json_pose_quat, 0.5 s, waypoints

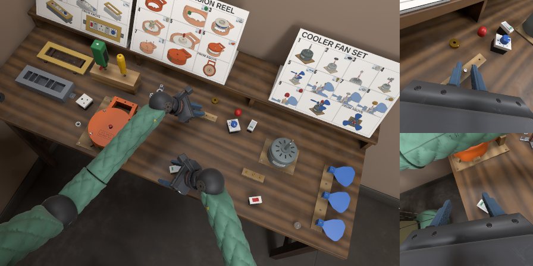R 670 -24 101, 7 72 -69, 99 -11 -1, 72. L 982 -14 37, 52 -58 -63, -74 -67 0, 22. Base. Camera 350 -184 1201, 42 10 -90, 41 -91 9
{"right": {"position": [0.670, -0.024, 0.101], "rotation": [0.265, -0.685, -0.613, -0.292], "gripper": 0.072}, "left": {"position": [0.982, -0.014, 0.037], "rotation": [0.173, 0.824, -0.367, 0.394], "gripper": 0.022}, "base": [0.000, 0.000, 0.000]}

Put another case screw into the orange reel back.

{"left": {"position": [0.982, -0.014, 0.036], "rotation": [0.174, 0.824, -0.367, 0.395], "gripper": 0.000}}
